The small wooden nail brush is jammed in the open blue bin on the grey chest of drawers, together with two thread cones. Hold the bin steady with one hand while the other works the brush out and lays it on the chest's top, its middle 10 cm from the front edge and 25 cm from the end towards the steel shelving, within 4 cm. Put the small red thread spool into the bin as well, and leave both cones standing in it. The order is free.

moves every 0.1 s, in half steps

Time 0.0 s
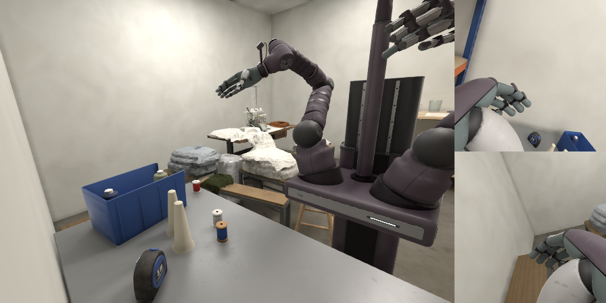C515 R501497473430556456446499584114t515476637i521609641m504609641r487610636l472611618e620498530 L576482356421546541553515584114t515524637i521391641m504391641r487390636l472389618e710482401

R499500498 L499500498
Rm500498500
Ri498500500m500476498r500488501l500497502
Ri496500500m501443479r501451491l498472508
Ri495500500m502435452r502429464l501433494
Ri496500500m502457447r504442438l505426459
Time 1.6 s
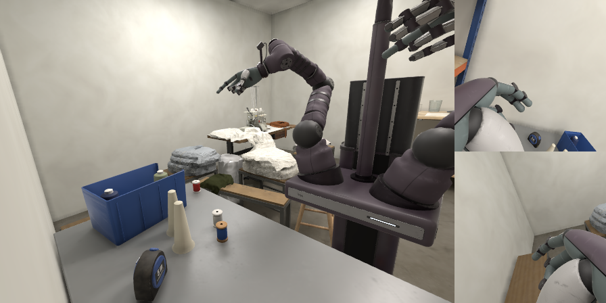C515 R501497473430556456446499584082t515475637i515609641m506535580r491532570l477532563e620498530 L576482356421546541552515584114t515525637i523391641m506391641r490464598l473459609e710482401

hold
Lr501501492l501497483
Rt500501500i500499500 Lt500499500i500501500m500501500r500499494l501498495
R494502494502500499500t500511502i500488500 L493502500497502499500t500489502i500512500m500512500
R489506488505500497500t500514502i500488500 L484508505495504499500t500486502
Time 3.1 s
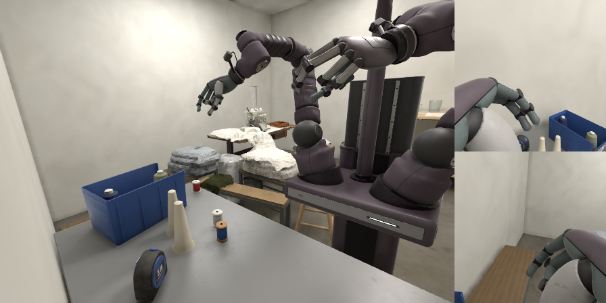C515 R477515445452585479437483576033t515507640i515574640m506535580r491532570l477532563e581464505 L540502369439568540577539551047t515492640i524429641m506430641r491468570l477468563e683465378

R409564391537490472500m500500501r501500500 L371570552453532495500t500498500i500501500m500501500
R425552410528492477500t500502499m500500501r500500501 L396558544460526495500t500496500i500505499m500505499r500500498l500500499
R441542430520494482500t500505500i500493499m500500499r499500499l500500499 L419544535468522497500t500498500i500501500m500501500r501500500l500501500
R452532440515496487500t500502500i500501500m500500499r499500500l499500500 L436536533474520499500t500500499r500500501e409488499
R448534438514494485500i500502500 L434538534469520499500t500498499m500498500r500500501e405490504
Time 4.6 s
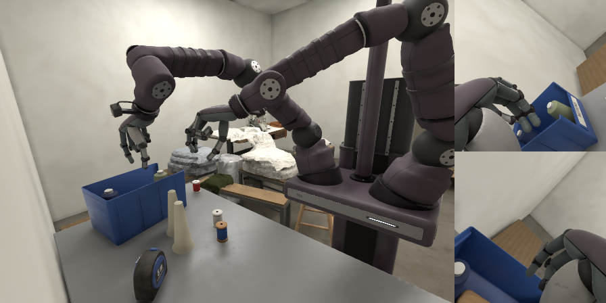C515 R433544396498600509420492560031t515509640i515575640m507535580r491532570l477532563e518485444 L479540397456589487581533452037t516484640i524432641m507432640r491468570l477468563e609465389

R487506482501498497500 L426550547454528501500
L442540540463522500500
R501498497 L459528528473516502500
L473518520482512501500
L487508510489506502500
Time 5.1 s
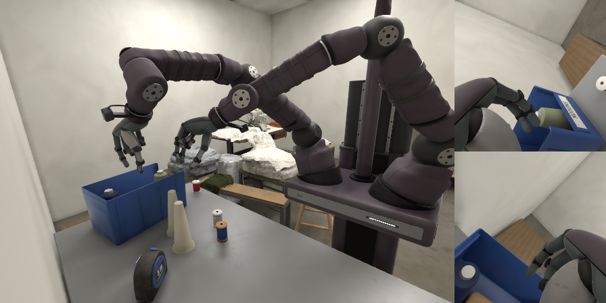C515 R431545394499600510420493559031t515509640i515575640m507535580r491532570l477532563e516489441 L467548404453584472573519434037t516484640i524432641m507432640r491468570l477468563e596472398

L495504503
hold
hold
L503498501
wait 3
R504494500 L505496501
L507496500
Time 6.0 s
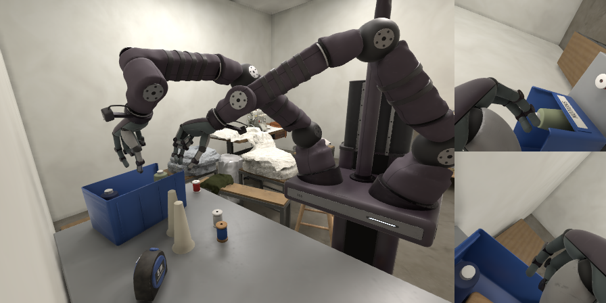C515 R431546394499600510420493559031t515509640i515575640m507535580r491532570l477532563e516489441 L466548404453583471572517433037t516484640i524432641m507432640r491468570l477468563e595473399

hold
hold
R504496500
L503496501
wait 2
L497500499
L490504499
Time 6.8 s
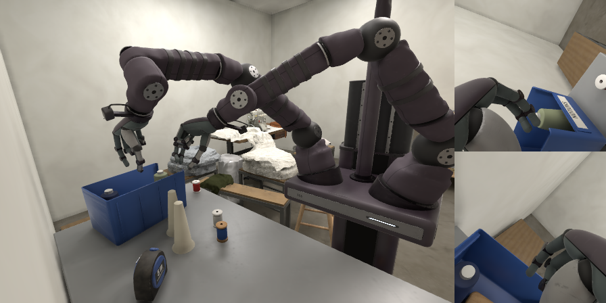C515 R432545393499600510420493559031t515509640i515575640m507535580r491532570l477532563e516488441 L466548404453583471572518433037t516484640i524432641m507432640r491468570l477468563e596472399

L485514497500502500500
L481524499
L485532497
L493538500
L498536501
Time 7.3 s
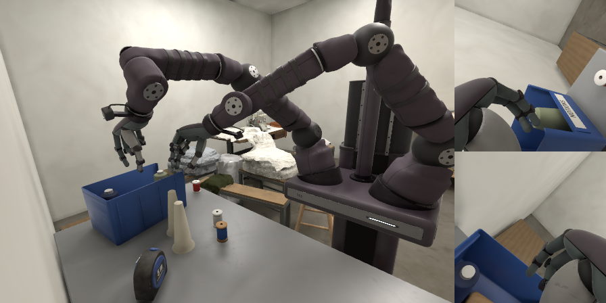C515 R432545393499600510420493559031t515509640i515575640m507535580r491532570l477532563e516488441 L463553404453583471572517432037t516484640i524432641m507432640r491468570l477468563e592476398

L502528499
hold
hold
L504502500
hold
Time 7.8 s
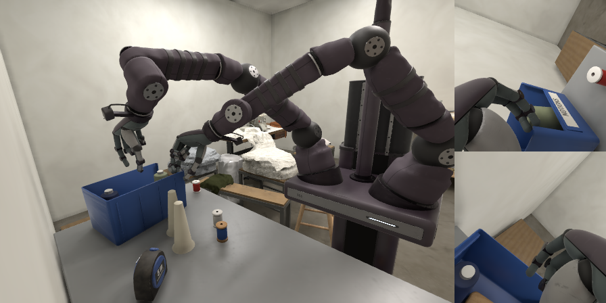C515 R432545393499600510420493559031t515509640i515575640m507535580r491532570l477532563e516488441 L462557404452583471572517432037t516484640i524432641m507432640r491468570l477468563e590477399

hold
hold
R504508500 Lt499497500i500504500m500503500
R505520501 Lt499495500i500505500m500504500
R506544503 Li500506500m500504500
R506566503 Lt500496500i500506500m500505500
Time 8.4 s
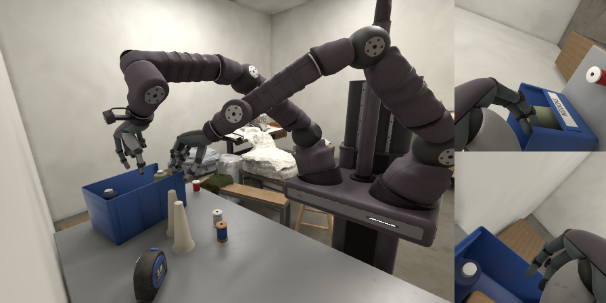C515 R432548394499600510420493559031t515509640i515575640m507535580r491532570l477532563e516488442 L463557404452583471572517432028t515480640i524437641m507436640r491468570l477468563e590477399

R506588503 Lt500496500i500505500m500504500
R506604503500502500500 Lt500496500i500506500m500505500
R506610503 Lt500496500i500506500m500505500
R504608502 Lt500496500i500506500m500505500
R505592501 Lt500495500i500506500m500505500
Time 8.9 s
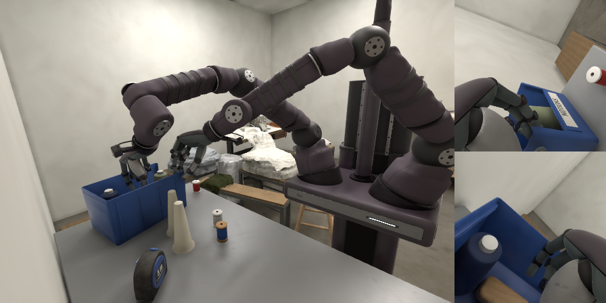C515 R432567394499599510420493560031t515509640i515575640m507535580r491532570l477532563e513492442 L463557404452583471572517432014t515474640i524447641m507444640r491468570l477468563e590477399

R503574501 Lt500495500i500506500m500505500
R503550501 Lt500495500i500501499m500505500
R503528501 Lt500495500m500505500
R504514500 Lt500499500m500505500
Lt500499500i499501500m499500500
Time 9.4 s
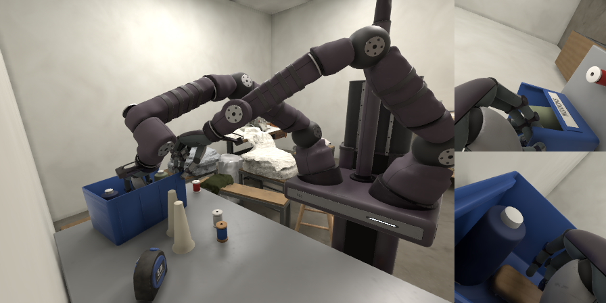C515 R433578394499600510420493560031t515509640i515575640m507535580r491532570l477532563e511495441 L463557404452583471572517432003t515468640i524448641m507452640r491468570l477468563e590477399

Lt500495498i499504499m500500499r500500498l500500499
Lt501492497i499505498m500501498r500500496l500500497
Lt500496499i500503499m500501499
Lt500496499i499503499m500501500r500500496l500499497
Rt500507500i500494500 Lt500495499i499504499m500502499r500499496l500499497
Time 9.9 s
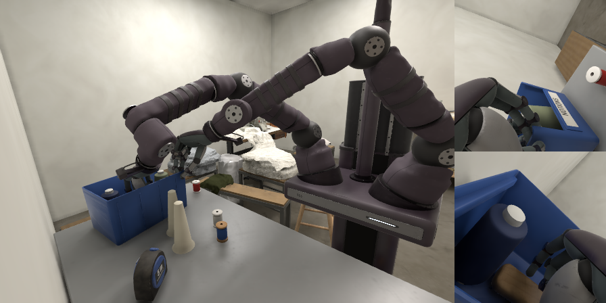C515 R433578394499600510420493560031t515509640i515575640m507535580r491532570l477532563e511495441 L463557404452583471572517432001t515467639i524450640m506451640r491468566l477468560e590477399

Rt500513500i500488500 Lt500494498l500499497
Rt500511500i500488500 Lr500499497l500499497
Ri500494500 Lt500493498m500502499r500499497l500499497
Rt500500499i500496498m500500499 Lr500499497l500499497
Rt501510498i502487496m500500496r500501497l500500498 Lm499503499r500499497l500499497
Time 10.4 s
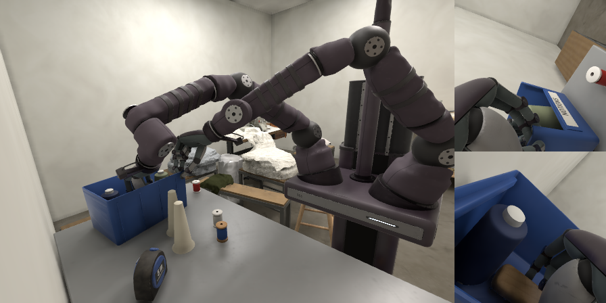C515 R433578394499600510420493560018t515518640i515566641m507535580r491532570l477532563e511495441 L463557404453583471572517432000t515467639i523451640m507452639r491466560l477466554e590477399

Rt501519495i502480492r500500496l500500497
Rt501522494i502479492m500500496r500500496 Lr500498498l500499498
Rt501524494i502478492m500500496r500501496l500501497
R503492501m500500496r500501496l500501497
R503486501m500500496r500501497l500501497
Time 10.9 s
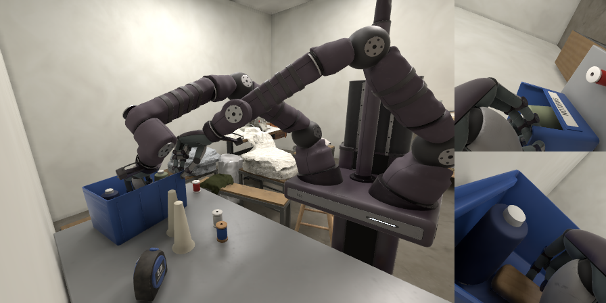C515 R433578394499600510420493560016t515519639i514563640m507535573r491533564l477533558e511495441 L463557404453583471572517432000t515467639i523451640m506452640r491464558l477465552e590477399

R502472499t502523495i503477492m500500496r500501497l500501497
R502456499
R502434499m500501496r500501497l500501497
R504416500
R504400500r500501497l500501498
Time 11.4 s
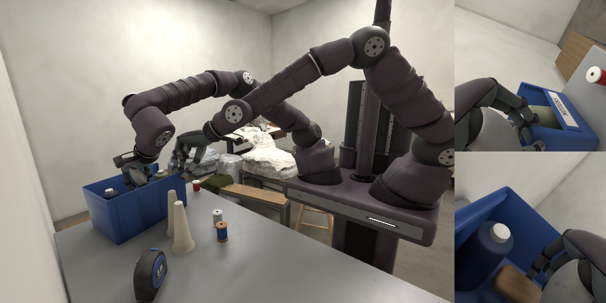C515 R432570394499600510420493560016t515518639i515563640m507536567r491535559l477534553e513493442 L463557404452583471572517432000t515467639i523451640m506452640r491464558l477465551e590477399

R504390500m500501498r500502498l500501498 Lt499494499
R503386501
R503384501
R503392501
R504404500 Lt499493498
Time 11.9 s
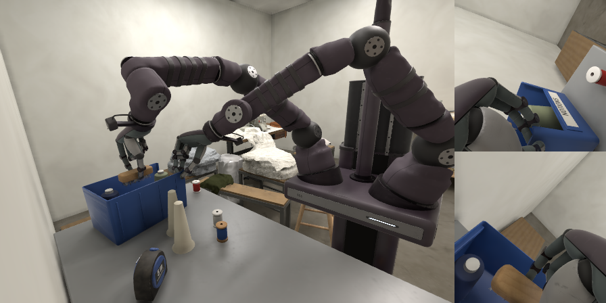C515 R432548394499600510420493560017t515518639i515563640m507537565r491537557l477535552e516488443 L463557404452583471572517432000t515467639i523451640m506452640r491464558l477465551e590477399

R503424501 Lt499492498i499504499m500504499
R503446501 Li499504498m500504498
R503466501
hold
hold
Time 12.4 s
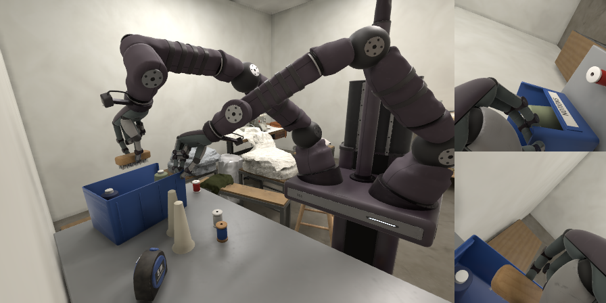C515 R432538394499600510420493560017t515518639i515563640m507537565r491537557l477535552e517487442 L463557404453583471572517432000t515467640i523451640m506452640r491464558l477465551e590477399

R504496500
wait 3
Lt499494498i500503499m500503498
Lt500498500i500501500m500501500
Lt500501500i500499500m500499500
Lt500503500i500497500m500497500
Lt500505500i500495500m500495500
Lt500517499i502482500m500483500r500502505l500502505
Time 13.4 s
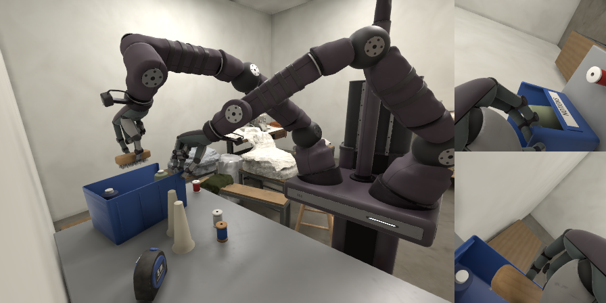C515 R432538394499600510420493560017t515518639i515563640m507537565r491537557l477535552e517487442 L463557404452583471572517432006t515470640i523448640m506449640r491464558l477465551e590477399

Lt500517500i500483500m500482501r500504508
Lt500512500i500487500m500486501r500504508l500502505
Lt500504500r500501507l500501506
Lm500498500l500501505
Ll500501504
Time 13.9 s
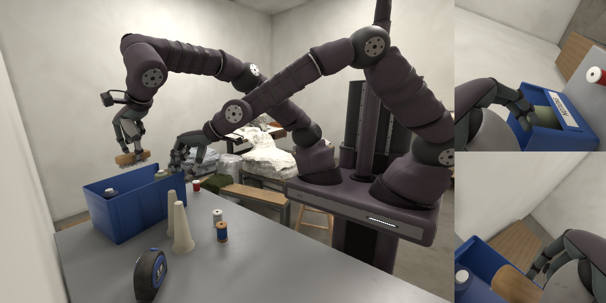C515 R432538394499600510420493560017t515518639i515563640m507537565r491537557l477535552e517487442 L463557404452583471572517432041t515486639i524430641m506431641r491468569l477468561e590477399

Lr500500501
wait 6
R504498500 L503496501
R513498495 L503492501
R527496487 L503484501
R553496472 L507472500
R577496458 L513462499
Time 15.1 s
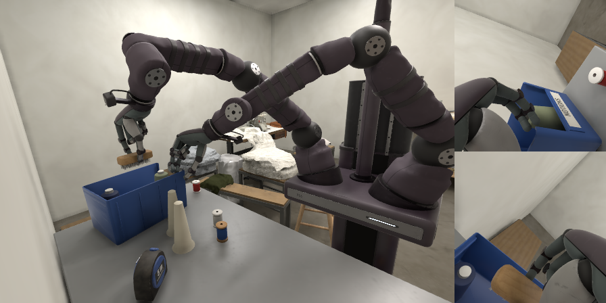C515 R435538393499600510420493560017t515518639i515563640m507537565r491537557l477535552e518486442 L463555404452583471572517432041t515486639i524430641m506430641r491468570l478468562e591476398

R603498443 L531458498
R620496433 L551460496500502500500
R632496428 L578472492500504500500
R635496426e543474475 L603486487500508500500
R637496425 L625500481500514500500
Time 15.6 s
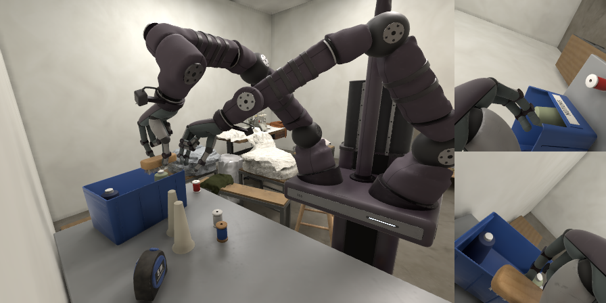C515 R457538380499600510420493560017t515518639i515563640m507537565r491537557l477535552e525480440 L473549403452583472570518431041t515486639i524430641m506430641r491468570l478468562e600469396

R637500425 L638508478500518500500
R635506426 L643516475500522500500
R634516427 L644522477500524500500
R632528428 L641534483500526500500
R628542430 L636546491500526500500
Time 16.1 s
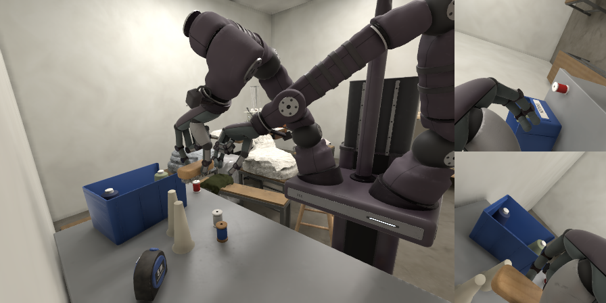C515 R483540366499600510420493560017t515518639i515563640m507537565r491537557l477535552e532478433 L499553399448583479560518422041t515486639i524430641m506430641r491468570l478468562e619462378

R625554432 L630562501499526498500
R623562433 L622574511499526498500
R621566434 L610578515501524497500
R621568434 L595574517502522499500
R621570434 L574558515502518499500
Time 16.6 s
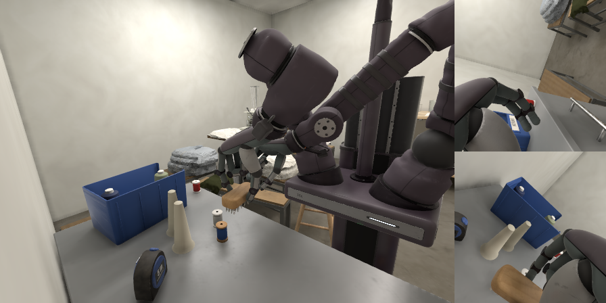C515 R507552353499599510420493560017t515518639i515563640m507537565r491537557l477535552e537482421 L521566401445583487547517413041t515486639i524430641m506430641r491468570l478468562e629463365

R620570435 L554542513
R615570438 L533524509500508500500
R608572442
R589578453 L506504503
R569580463
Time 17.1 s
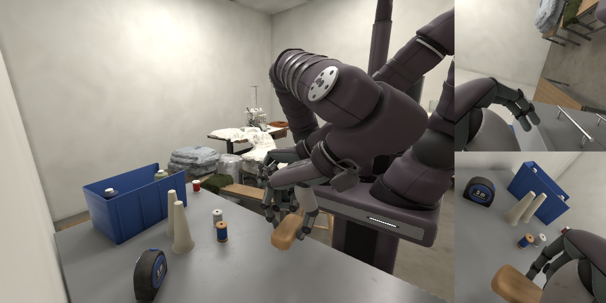C515 R528566340499599510420493560017t515518639i515563640m507537565r491537557l477535552e543490408 L528571402445583491541518411041t515486639i524430641m506430641r491468570l478468562e630464363

R543574478
R524564489
R511546496
R505530501
hold
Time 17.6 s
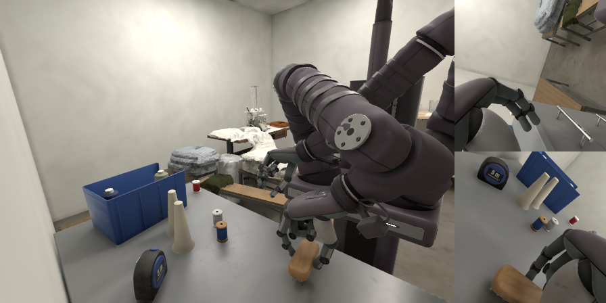C515 R534578337499599510420493560017t515518639i515563640m507537565r491537557l477535552e545495402 L528572402445583491541518411041t515486639i524430641m506430641r491468570l478468562e630464363

R501506502
hold
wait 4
R500500504 L499500503
L498502504
R499500505
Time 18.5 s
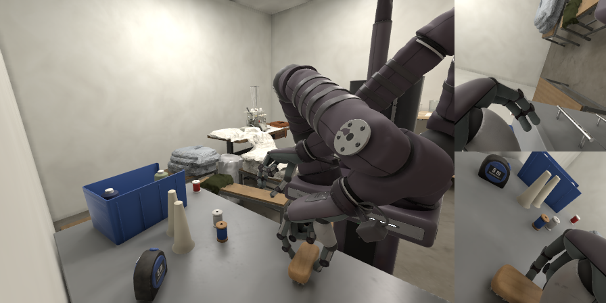C515 R534579337499600510420493560017t515518639i515563640m507537565r491537557l477535552e544496402 L528572402445583491541518411041t515486639i524430641m506430641r491468570l478468562e630464363

hold
R499500503
Rt500524494
hold
hold
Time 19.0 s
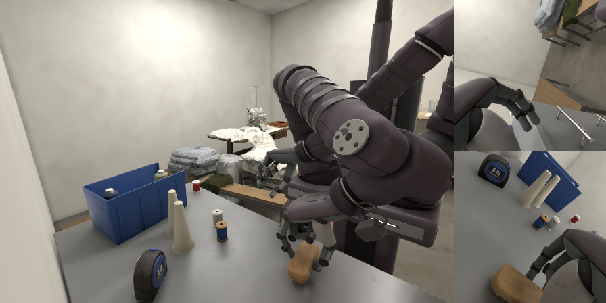C515 R534579338499600510420493560017t515518639i515563640m507537565r491537557l477535552e544496402 L528572402445583491541518411041t515486639i524430641m506430641r491468570l478468562e629465363

Rt501512498i502488496
Rt501500500i500499500
Rt501498500i500502500
Rt500496500i500504500
Rt500492500i500509500m500499504r500498503l500499503
Ri500508500m500498508r500498506l501497506
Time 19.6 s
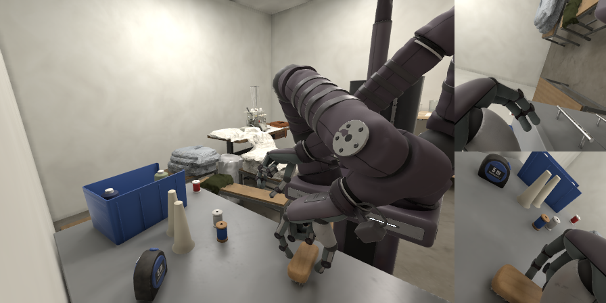C515 R533580338499599510420493560027t515511639i515571641m507536568r491535559l477534553e544496402 L528572402445583491541518411041t515486639i524430641m506430641r491468570l478468562e629465363

Rt500497500m500497509r500498506l500497508
Ri500501500m500500508r500499507
R501492502m500500506r500498506l500499504
R501484502m500501504r500498505l500500503
R499470505
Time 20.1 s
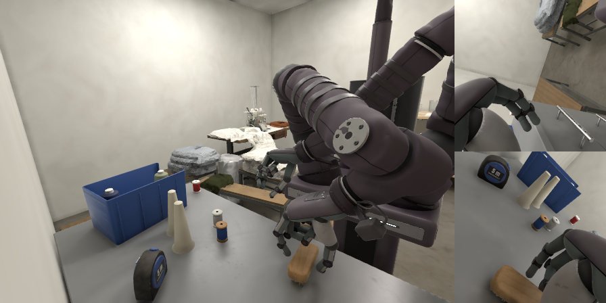C515 R533578338499599510420493560029t515510639i515573641m507535579r491532569l478532562e544495402 L528572402445583491541518411041t515486639i524430641m506430641r491468570l478468562e629465363

R493454516498498501500m500500501l500500501
R481446532498498504500
R468444553496498505500m500500501
R452454576493498508500e481434578
R437466599492496509500
